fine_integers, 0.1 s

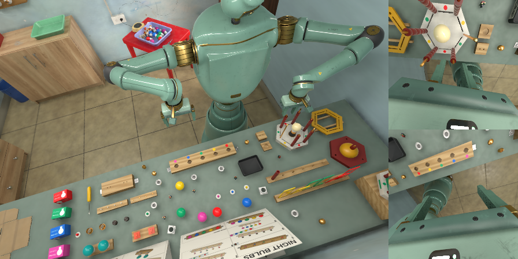R 337 -320 309, -1 0 -100, 0 -100 0, 110. L 341 213 170, 1 0 -100, -7 -100 0, 36. Base. Camera 836 -270 1042, -51 0 -86, 19 97 -11
33726,-31964,30930,-31367,-34,152,11000,34105,21300,16999,31358,-1074,134,3569,0,0,0

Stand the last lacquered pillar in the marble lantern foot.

33753,-31984,30912,-31366,-34,153,11000,35823,20292,20287,31380,-1075,70,3569,-3,5,0
